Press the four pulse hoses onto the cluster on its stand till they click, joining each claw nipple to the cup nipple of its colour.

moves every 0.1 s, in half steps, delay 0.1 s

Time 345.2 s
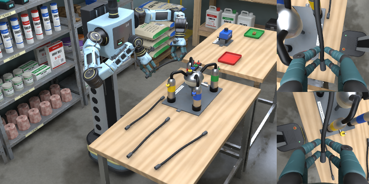C533 R508739686543590507557478421006t518489632i519511632m481513631r481488631e430729648 L553746735491590458409510541006t518510632i519488632m481487631r481512631e551710835

R581396556519536442500 L588420506444482515500
R588402554519536439500 L592426501444482515500
R595414549519536439500 L595438496444480515500
R601426546519538439500 L598448488443480513500
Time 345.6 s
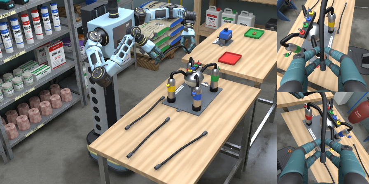C533 R523721695571571503531472409006t518489632i519511632m481513631r481488631e442729652 L569732735490571431405513528006t518510632i519488632m481487631r481512631e547710843

R606442537520538438500 L599462481443480513500
R610456530520538438500 L599476475443480513500
R613478520519538437500 L597496466444480515500e508542473
R615498511517538438500e542550558 L598516456444480515500e513558455
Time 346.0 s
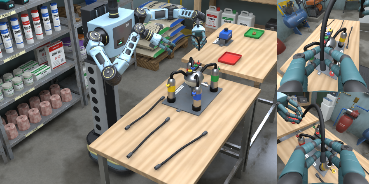C533 R542711700590543491501477403006t518489632i519511632m481513631r481488631e454734660 L586725732493544411401511513006t518510632i519488632m481487631r481512631e547714842

R613520502517538438500e532558563 L596536446444480515500e513576434
R611538492518536441500e524560569 L591552439446480513500
R596548488514530448500e518556567 L579558441453482511500e498602405
R573544490509524460500e513544557 L557552451462484509500e490592409
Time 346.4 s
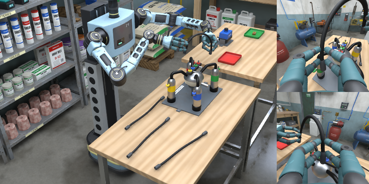C533 R562713700595514473474492404006t518489632i519511632m481513631r481488631e459743670 L603730723501514401400504500006t518510632i519488632m481487631r481512631e548728830

R543532493505514473500 L532538467475490507500e489568431
R518516497503508484500 L512520481e492538458
R504506498
hold
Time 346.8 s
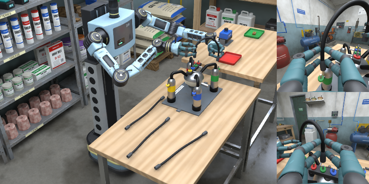C533 R569718698594501465465500406006t518489632i519511632m481513631r481488631e460746676 L609735718506500400400500494006t518510632i519488632m481487631r481512631e547736822

hold
hold
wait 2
R494498498 L494498498
hold
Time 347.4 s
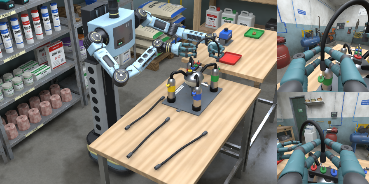C533 R570719698594501465465500406006t518489632i519511632m481513631r481488631e460746676 L609736717506500400400500494006t518510632i519488632m481487631r481512631e547736822

hold
hold
hold
R499510499499500499500 L500508497499500499500
R501522499497500497500 L501520496497500495500
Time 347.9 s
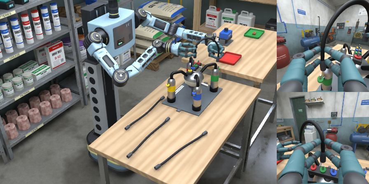C533 R569719698594500465465500406006t518489632i519511632m481513631r481488631e460747676 L609736717506500400400500494006t518510632i519488632m481487631r481512631e547737821

R505538497e487520512 L502536494495500493500
R505544497497500497500e483530522 L504544493497500492500
R503544497e482534527 L503544497
R499536499e483530525 L501536499e488522474
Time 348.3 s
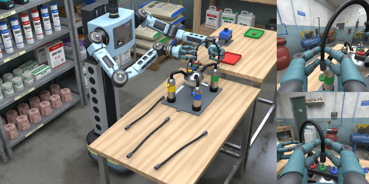C533 R571725698594499465465498406006t518489631i519511632m481513631r481488631e458751678 L610742716506498400400504494006t518510632i519488632m481487631r481512631e545740817

R499528499e486524522 L497526500e490518481
R497520500e488520519 L496520499
R496520499 L494520498
R497524497500500500500 L496524496
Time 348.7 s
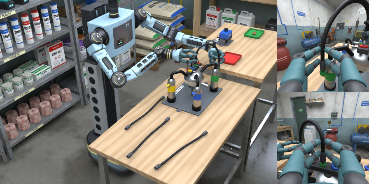C533 R571729698594498465465498406006t518488631i519511631m481513631r481488631e456754682 L610746717506497400400505494006t518510632i519488632m481487631r481512631e544742815

R499526499 L497528497
R499532499 L497532497
R500534497 L498532496501500501500
R500528497e489514512 L500528494
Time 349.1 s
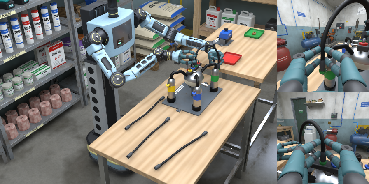C533 R571731698594496465465498406006t518488631i519511631m481513631r481488631e455755682 L610748717506496400400505494006t518511632i519488632m481486631r481511631e544743813

R500528497
R500526497 L500524494
R500516497 L500516494
R500506497e498508509 L500506494
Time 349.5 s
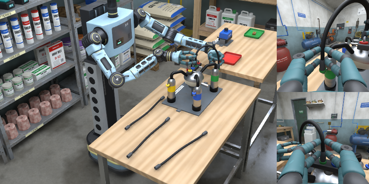C533 R571731698594496465465498406006t518488631i519511631m481513631r481488631e454756684 L610748717506495400400506493006t518511632i519488632m481486631r481511631e544743813

R500500497e499506510 L500500494
R500496497 L498494496
hold
hold
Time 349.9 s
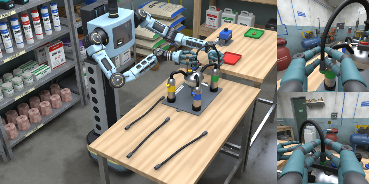C533 R571731698594498465465498406006t518488631i519511631m481513631r481488631e454757685 L610748717506497400400505494006t518511632i519488632m481487631r481512631e544743814

R496504499 L496504496
R496510499 L496510496
hold
R497506497 L496506496
